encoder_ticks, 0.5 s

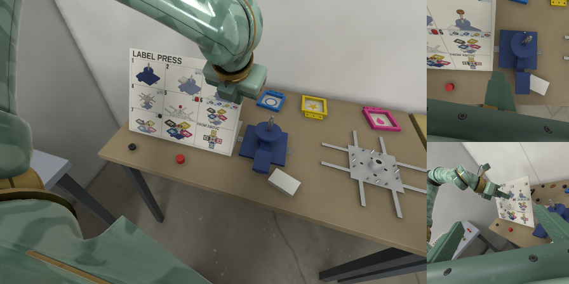R joints 21 29 8 143 -111 81 -16, 369 -124 377, 35 93 -7, 85 -35 -39, 110. L joints -43 141 54 124 102 -78 -71, 485 191 276, 48 8 -87, 7 -100 -5, 0. Torso joints 344. Base. Head 32 49. Camera 130 41 557, 56 34 -76, 53 -85 0
2292,2381,2141,3675,788,2968,1870,110,1558,3647,2663,3459,3213,1164,1235,0,344,0,0,2048,2409,2607

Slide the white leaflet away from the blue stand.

2289,2380,2141,3675,789,2967,1867,110,1298,3716,2653,3264,3015,1277,1249,0,344,0,0,2048,2409,2607
